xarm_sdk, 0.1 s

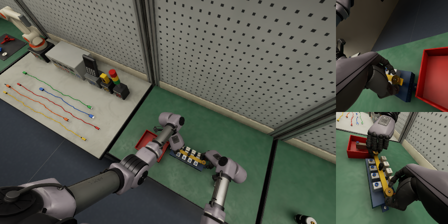R 421 -101 908, -19 11 -97, 66 75 -4, 17, tips 14 24 124, 22 69 125, 5 43 73, -11 40 65, -27 38 59. L 418 86 906, 8 -13 -99, 68 73 -4, 17, tips 15 -24 124, 22 -68 125, 5 -43 73, -11 -40 65, -27 -37 58. Base. Camera 215 29 1806, 39 21 -90, 47 -88 0
right.set_servo_cartesian([421.2, -100.8, 908.5, -177.4, -12.7, 138.0])
right.set_gripper_position(151)
right.move_thumb(14.4, 24.0, 123.9)
right.move_index(22.4, 68.7, 125.2)
right.move_middle(5.0, 43.3, 73.1)
right.move_ring(-11.3, 40.0, 65.1)
right.move_little(-27.1, 37.8, 59.0)
left.set_servo_cartesian([418.5, 85.9, 905.7, -177.6, 8.8, 137.1])
left.set_gripper_position(150)
left.move_thumb(14.6, -23.8, 124.3)
left.move_index(22.4, -68.3, 125.2)
left.move_middle(5.0, -43.3, 72.8)
left.move_ring(-11.3, -40.2, 64.9)
left.move_little(-27.0, -37.5, 58.5)
base.move(0.0, 0.0, 0.0)

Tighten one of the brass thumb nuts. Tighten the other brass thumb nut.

right.set_servo_cartesian([421.7, -98.6, 908.1, -178.8, -5.8, 165.3])
right.move_thumb(14.1, 23.8, 123.9)
right.move_index(22.2, 68.8, 125.2)
right.move_middle(5.0, 43.3, 74.1)
right.move_ring(-11.3, 40.0, 66.1)
right.move_little(-27.2, 38.0, 59.3)
left.set_servo_cartesian([420.3, 86.9, 906.5, -179.0, 2.0, 164.0])
left.set_gripper_position(153)
left.move_thumb(14.6, -23.6, 124.3)
left.move_index(22.3, -68.9, 125.2)
left.move_middle(5.0, -43.3, 73.2)
left.move_ring(-11.4, -40.2, 65.4)
left.move_little(-27.0, -37.5, 59.5)
